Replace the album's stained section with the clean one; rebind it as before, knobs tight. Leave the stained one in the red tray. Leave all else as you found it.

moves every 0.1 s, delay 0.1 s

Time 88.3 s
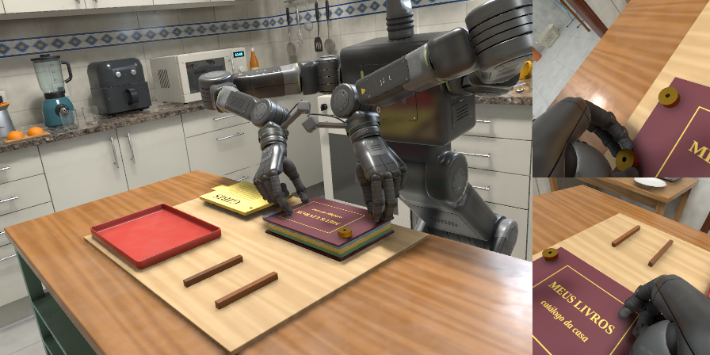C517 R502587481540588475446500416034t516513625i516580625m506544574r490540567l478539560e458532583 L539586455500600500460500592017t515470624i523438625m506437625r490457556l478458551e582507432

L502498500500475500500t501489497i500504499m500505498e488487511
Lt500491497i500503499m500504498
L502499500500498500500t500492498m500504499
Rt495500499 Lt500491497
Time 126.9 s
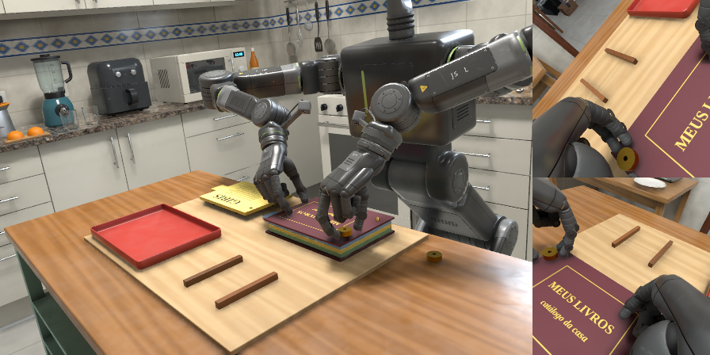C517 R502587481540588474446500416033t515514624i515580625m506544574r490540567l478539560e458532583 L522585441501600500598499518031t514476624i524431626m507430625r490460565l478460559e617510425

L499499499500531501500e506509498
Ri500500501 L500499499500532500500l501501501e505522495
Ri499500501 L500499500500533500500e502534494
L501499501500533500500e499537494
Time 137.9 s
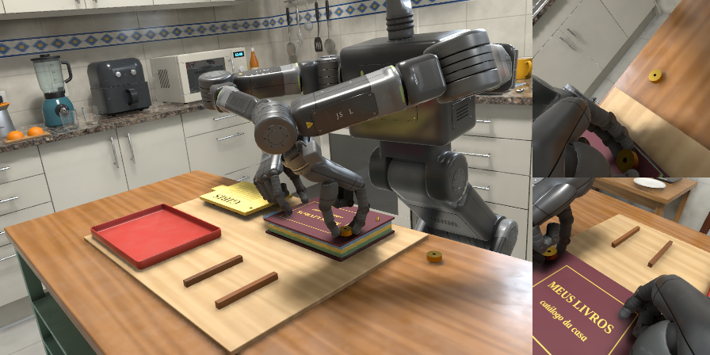C517 R502587481540588474446500416033t516514624i515580625m506544574r490540567l478539560e458532583 L522585440499600500405499468019t515471624i524438626m507436626r490460566l479460559e571521435

L501499501500489500500t501490497i499505498m499507497r500500497l500500497
L501499501500477500500t501487497i499507498m499508497
L500499500500463500500r500500497e512502493
L500499500500452500500t501487497m500507498r500500497l501499498
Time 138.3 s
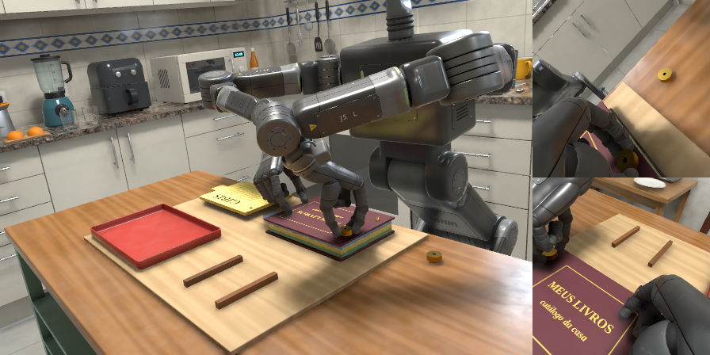C517 R502587481540588474446500416033t516513624i515580625m506544574r490540567l478539560e458532583 L522586440500600500415500447017t515470624i524439625m506438625r490460563l479460557e574522433

L501499500500446501500i499507498l501499498
L501499500500445501500r500500497l501499498e539501482
L501499500500445500500t501490497i498506498m500506498r500500497l500500498
L501499500500445500500t502489497i498507498l500500498e547495486
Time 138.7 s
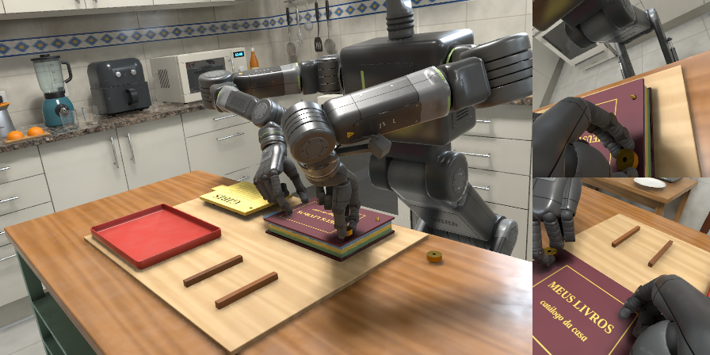C517 R502587481540588474446500416033t515514624i515580625m506544574r490540567l478539560e458532583 L522585440500600499477499403016t515469624i524439625m506438625r490460560l479459554e589523426

L501500500500445500500t502488496m500507497r500499498l500500498
L500500500500445501500r500499498l500499498e549489493
L500500500500446501500
L501499500499449500500
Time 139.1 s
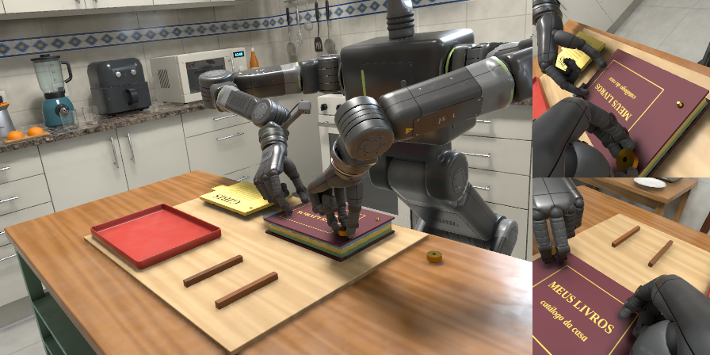C517 R502587481540588474446500416033t515514624i515580625m506544574r490540567l478539560e458532583 L522585440501600500547499412016t515469624i524439626m506438625r490459558l479459552e604520423

Ri500499500 L501500500499454500500t501488497r499499499e526477504
L500500500500463501500
L500500500500469500500e503470508
L500500500500472500500r500498499
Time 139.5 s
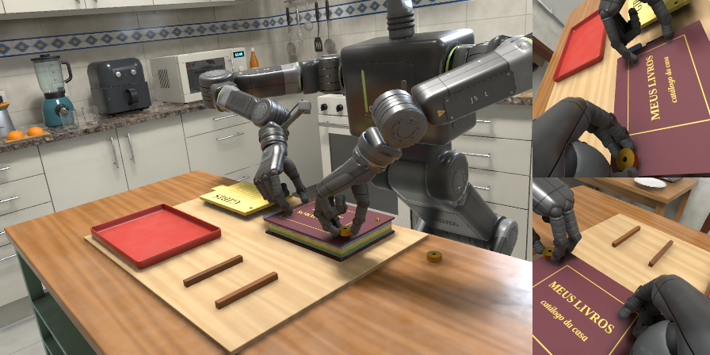C517 R503587481540588474446500416033t515514624i515580625m506544574r490540567l478539560e458532583 L522585440500600500593500464016t515469624i524439626m506438625r490459556l478458551e616508425

L500500500499473500500
L501500500500475500500e489470512
Rt496500501 L501500500500476499500e494489505
L501500500500477499500e501507497
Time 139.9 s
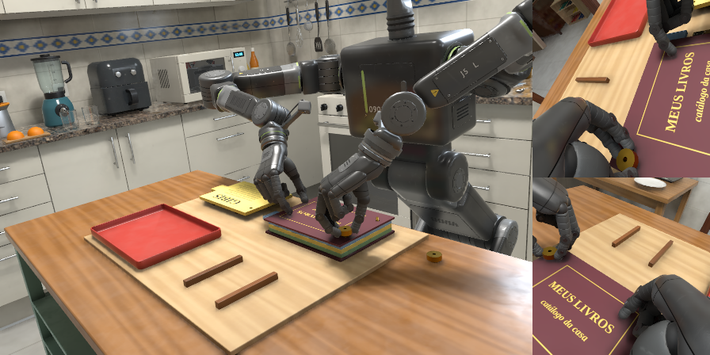C517 R502587481540588474446500416033t515514624i515580625m506544574r490540567l478539560e458532582 L522585441500600500600500501016t515469624i524439626m506438625r490457556l478458551e612497429

L501500500500477500500e503518493
L501500500500469500500e502527489
L500500499500456500500e487531490
Rt496499499 L500500499500447500500
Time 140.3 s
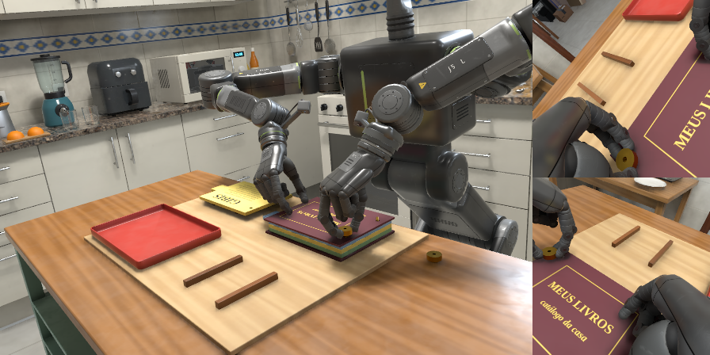C517 R502587481540588475446500416033t516514625i515580625m506544574r490540567l478539560e458532583 L522585441501600501591499541016t515469624i524438626m506438625r490457556l478458551e611506425

L501499500499444500500
L501500500499443500500e446496511
L500500500500443500500
Ri500501500 L500499500500444500500e451501515
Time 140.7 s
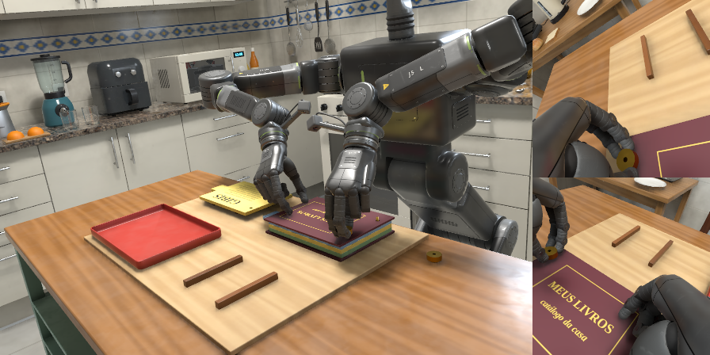C517 R502587481540588474446500416033t516514624i515579625m506544574r490540567l478539560e458532582 L522585440500600500533500594016t515470624i524439626m506439625r490457556l478458551e592507428

L501500500500444499500e455501517
L501499500500445499500t500487496m500505498e461502517
L501499500500445499500
Rt495499500 L501499500500449500500e474506512
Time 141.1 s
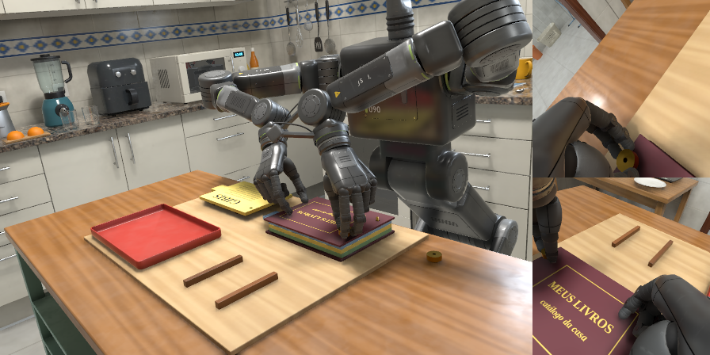C517 R502587481540588474446500416033t516514624i515580625m506544574r490540567l478539560e458532582 L522585440500600500454500589016t515470624i524439626m506439625r490457556l478458551e575509435

Ri499501500 L501500501500457500500e480500511
L501499501500470500500
L501499500500486500500
Lt501490497m500505499
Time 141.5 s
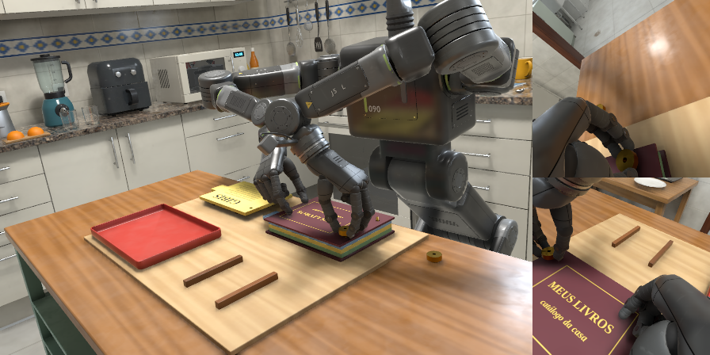C517 R502587481540588474446500416033t516514624i515580625m506544574r490540567l478539560e458532583 L522585440500600500416500554016t514470624i524439626m506438625r490457556l478458551e570509438

Lt501492498i499505498m501504499
hold
Ri500501500 L500498500
L500496500
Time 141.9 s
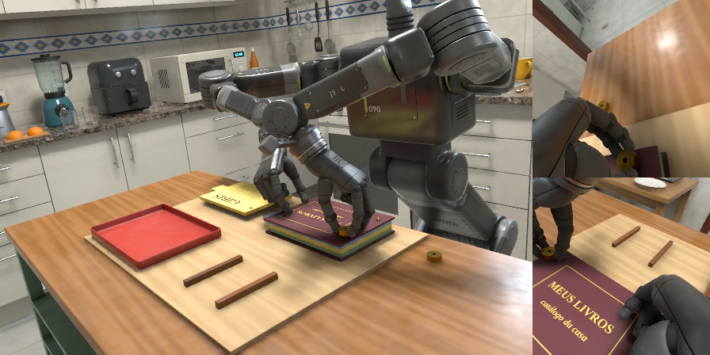C517 R502587481540588474446500416033t515514624i515580625m506544574r490540567l478539560e458532583 L522585440500600500414500551017t514470624i524439625m507438626r490457556l478458551e570510438

L501492500e502492502
L501489500e502489503
L502489498500506500500e503485504
L506493493500517500500e510484500
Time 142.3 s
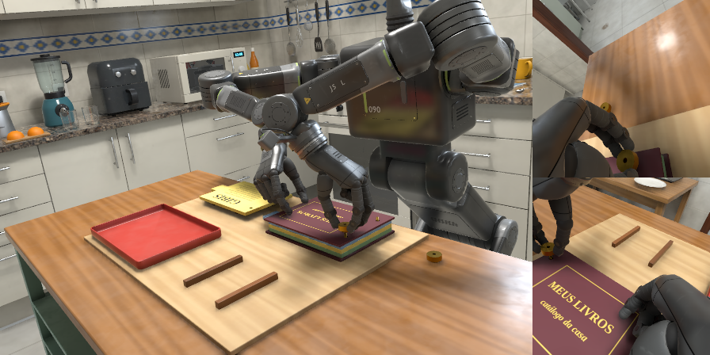C517 R502587481540588474446500416033t516514624i515580625m506544574r490540567l478539560e458532583 L522583440500600500414500551017t514470624i524439625m507438626r490457556l478458551e570507439

L511496485500530500500
L517499477500542500500
L521498472500548500500t502489497
Rt495498500 L523497469500550500500t502488497i498506498m499505498
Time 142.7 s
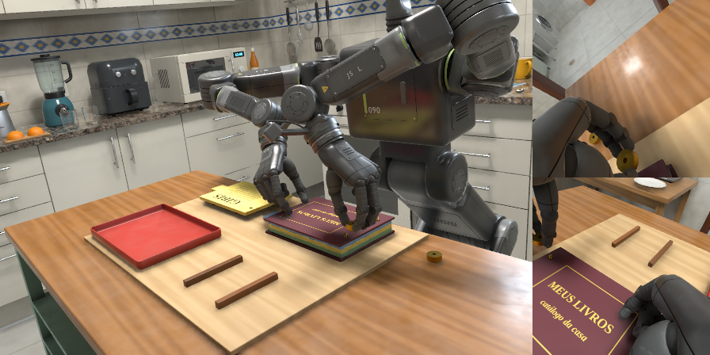C517 R502587481540588474446500416033t516514624i515580625m506544574r490540567l478539560e458532583 L527581433500600500449500586017t514470624i524439625m507438626r490457556l478458551e586500433

L523499468501552500500t502486496i498507498m499506498e578517473
L522502470501551500500e584533476
L519507473500551501500t502487496e581536486
L515513478499551501500
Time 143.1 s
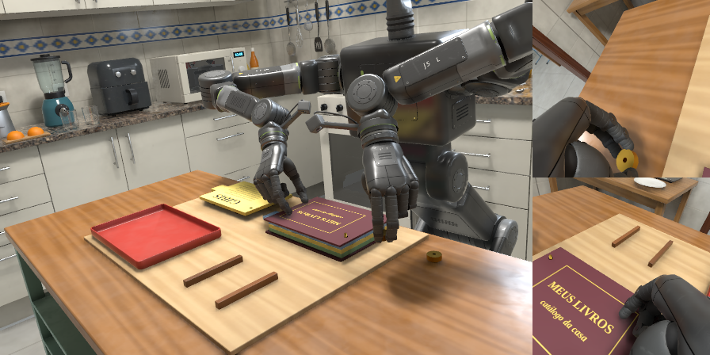C517 R502587481540588474446500416034t515513624i515581625m506544574r490540567l478539560e458532583 L535581421500600502512498599016t515470624i523439625m506438626r490457556l478458551e611507425

Ri500499500 L510517486499550501500e556530502
L505520494500549500500e541527503
L501519498500544500500e524518503
Rt496499500 L500515499500539501500e512509501
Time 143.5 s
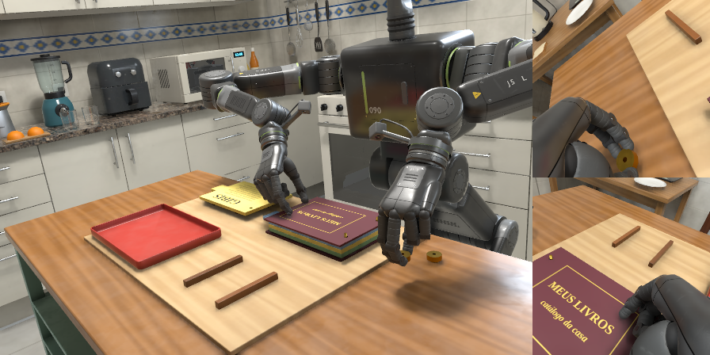C517 R503587481540588475446500416033t515513624i515580625m506544574r490540567l478539560e458532583 L540589415501600501581499559016t515469624i523439625m506438626r490457556l478458551e637521426

L500513500501534500500e504505500
L500511500500531500500e499504499
L499509501500530500500
L499507501500526501500
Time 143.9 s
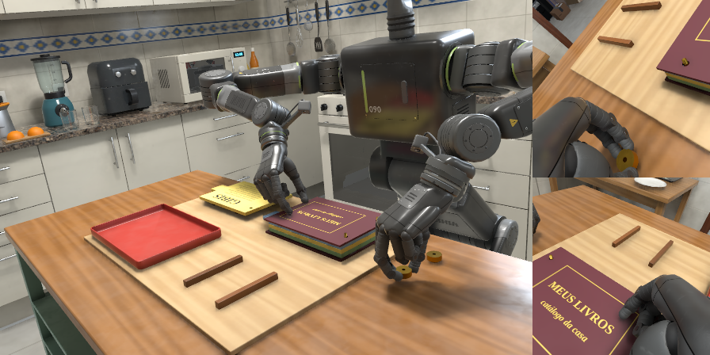C517 R503587481540588475446500416033t515513625i515580625m506544574r490540567l478539560e458532583 L540595415501600500599499513016t515469624i523439625m506438626r490457556l478458551e637523425

L499504501500516501500
hold
hold
Lt500492498i499506498m501504498
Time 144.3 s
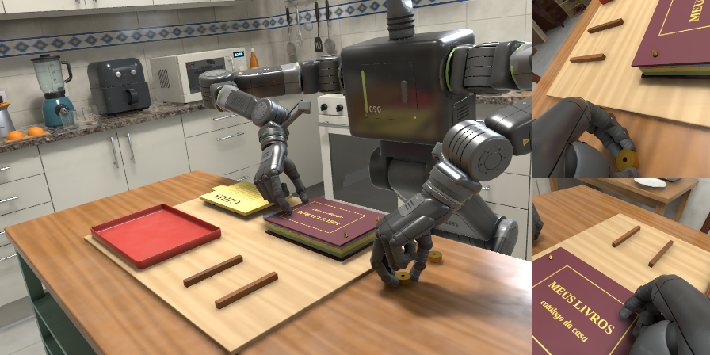C517 R503587481540588475446500416033t515513625i515580625m506544574r490540567l478539560e458532583 L540597414500600500600500494016t515470624i523439625m506438626r490457556l478458551e636524425

hold
Rt497499499
L500500502
hold
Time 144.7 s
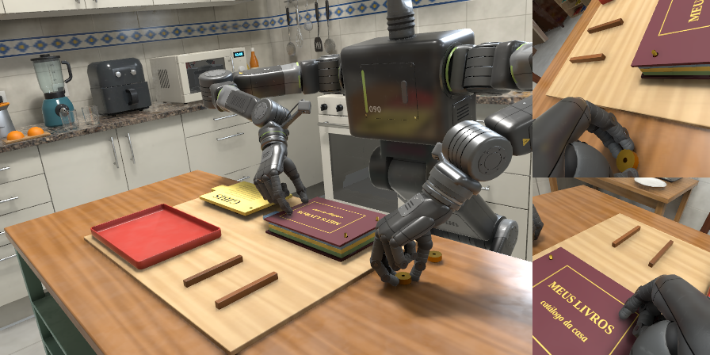C517 R503587481540588475446500416034t515513624i515580625m506544574r490540567l478539560e458532583 L540597415500600500600500494017t515470624i524439625m507438625r490457556l478458551e636524425

Rt497500500
hold
hold
R501495502500501500500 Lt500494498i499503499m500503499
R501487502501502500500t497501500 Lt500498500i500501500m500501500
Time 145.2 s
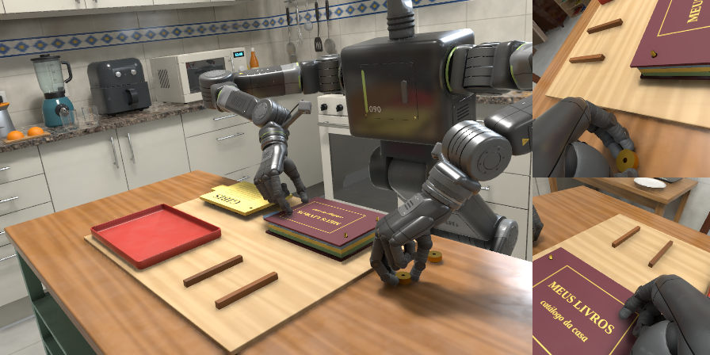C517 R503587481540588474446500416033t515513624i515580625m506544574r490540567l478539560e458532583 L540597415500600500600500494017t515470624i524439625m507438625r490457556l478458551e636524425

R504484504501508501500t499501501 Lt500501500i500499500m500499500
R507487507503514502500t502500501 L500499501t500501500i500498500m500498500
R509492509503518502500 L500497501t500501500i500498500m500497500
R509496509503519502500t502500500 L500494501t500502500i500497500m500497500
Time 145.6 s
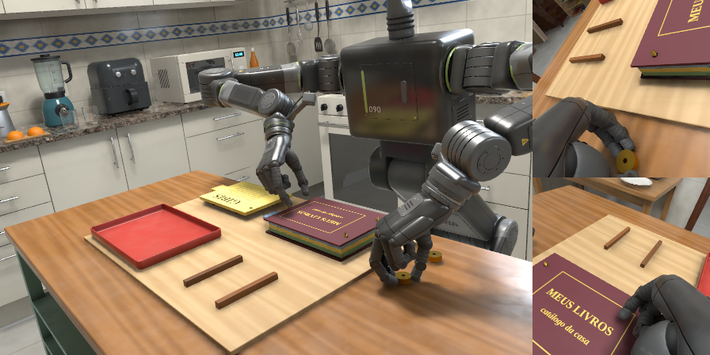C517 R504581483534590472434502425033t514514625i515580625m506544574r490540567l478539560e459529579 L540597415501600500600499494021t515473624i524437625m507436625r490457556l478458551e636524425

R509499509503518502500 L500490501t500506500i500493500m500493500r500501502l500501502
R509499508504518502500 L500487502t500507500i500491500m500492500r500502504
R509499509504519502500 L497485505r500501503l500502505
R509499509504519502500 L493484508t501502500i500496500r500501506l500501503
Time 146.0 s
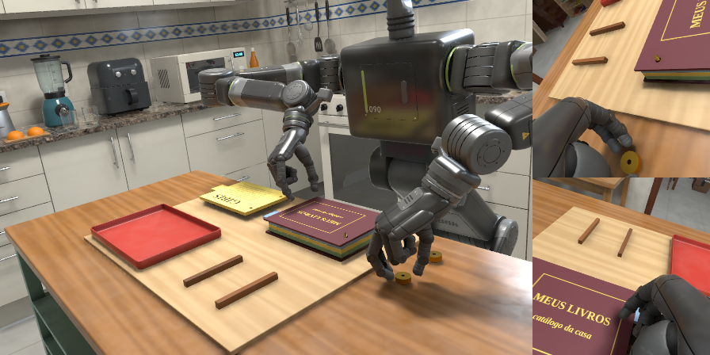C517 R508581486523592468416503446033t515514625i515580625m506544574r490540567l478539560e461529567 L540593415500600500600500494035t514478624i524429625m507429625r490459558l478459553e637523425

R508499508504519502500 L489479513
R508499508504518502500 L486475515r500500504l501500502
R508499509504518502500e515486466 L488478513r500500502e491487500
R509500509504519502500e518475465 L492485510r500500502
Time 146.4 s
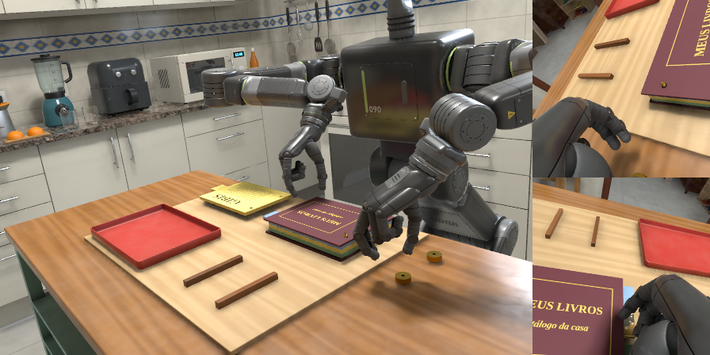C517 R510581489513594468405503468033t515514625i515580625m506544574r490540567l478539560e464529557 L536585419500600500600500494038t515480624i524427625m507427625r490459563l478460556e635521425

R509499508504519502500e522470466 L497492506l500500502
R509499507504518502500e522472470
R508499507504517502500e520477475 L500499501r500501501
R506499507503515502500e519483479
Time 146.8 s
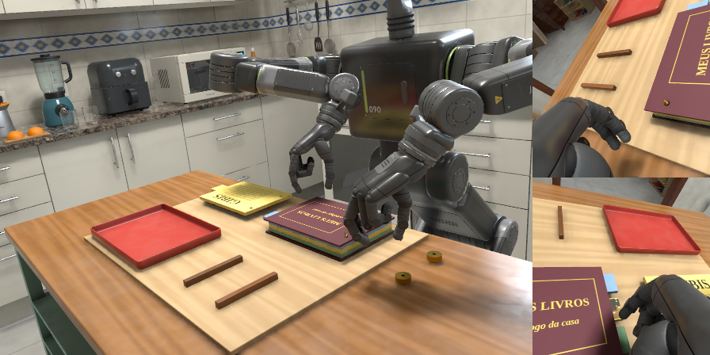C517 R514581492501596472400500498033t515514625i515580625m506544574r490540567l478539560e475515541 L534582421500600500600500494038t515480624i524427625m507427625r490459565l478461559e633518425

R503499505502510501500e511490488
R501500503e505496495
Re501498499
hold
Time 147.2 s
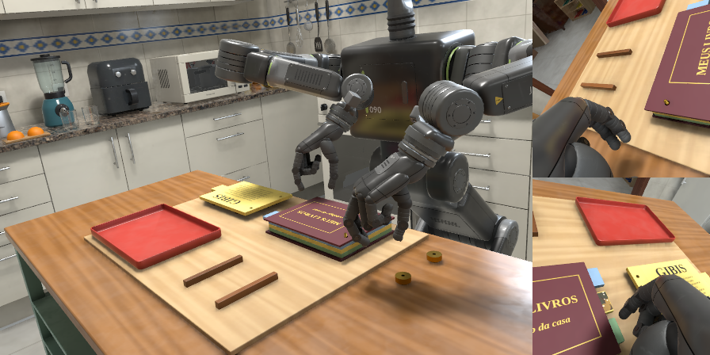C517 R515581494496597475401499510033t515514625i515580625m506544574r490540567l478539560e478513538 L533582421500600500600500494038t515480624i524427625m507427625r490460566l478460559e633518425

hold
Lt500503501i499495501m499504498
Lt500513502i497484502m498517487
Lt499524500i495474500m499527469
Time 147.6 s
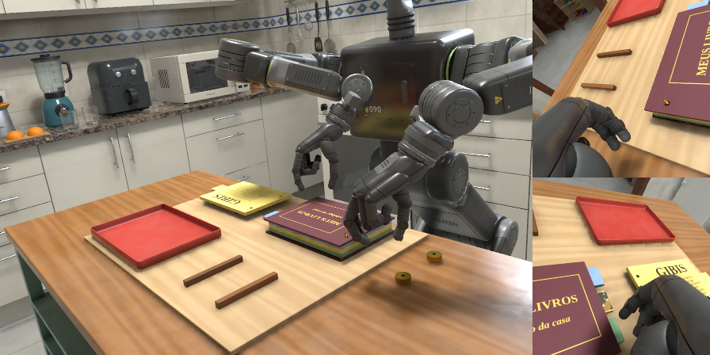C517 R515581494496597475401499510033t515514625i515580625m506544574r490540567l478539560e478512538 L533582421500600500600500494040t515482625i523424626m506430624r490460566l478460559e633518425

Lt500527498i493475497m501524461
Lt500520497i494484496m501512468
Lm501503483
Lm500501493
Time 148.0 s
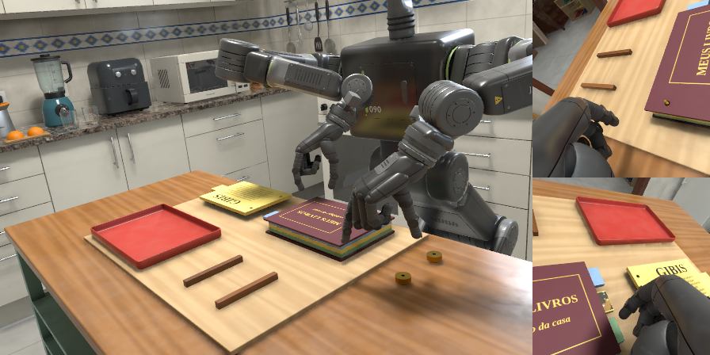C517 R515581494496597475401499510033t515514625i515580625m506544574r490540567l478539560e478512538 L533582421500600500600500494069t515510624i516396624m506457581r490460566l478460559e633518425

Lm500499495
hold
L500498502t500498501i500509502
L496498506501501500500t500492501i500515502
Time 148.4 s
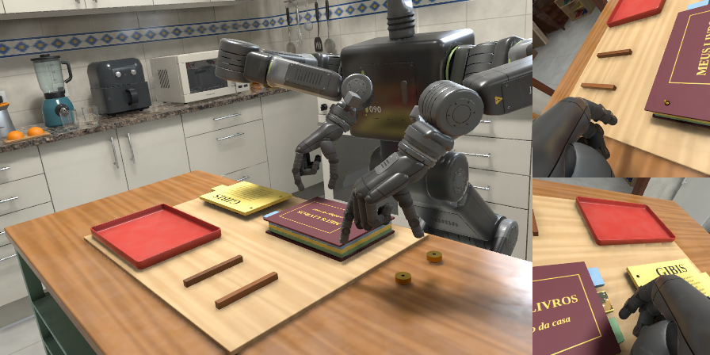C517 R515581494496597475401499510033t515514625i515580625m506544574r490540567l478539560e478512538 L533582421500600500600500494070t515512623i515397624m506456574r490460566l478460559e633518425

L490499511502501500500t500488501i500517501
L483499518504501500500t500487501i500513500
L477499524506502500500i500511500
L476499526507502500500i500506500
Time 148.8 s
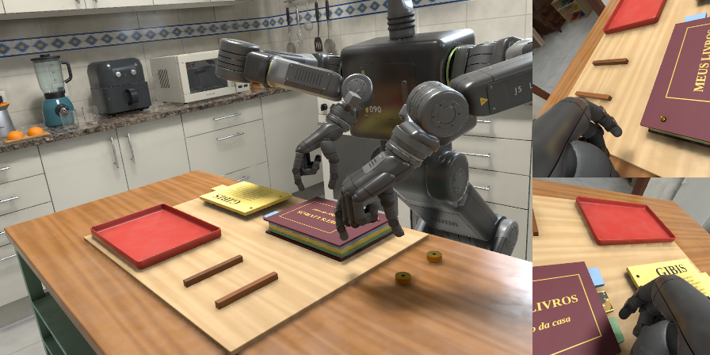C517 R515581494496597475401499510033t515514625i515580625m506544574r490540567l478539560e478512538 L527582428501600506600500492046t515497626i515416625m506456574r490460566l478460559e626517424

L477499525506502500500t500497498i500504500
L482499519505501500500t500492499
L488499513t500498500e487498499
L495499507502500500500t500497500i500506500m500500499r500500499e493497499
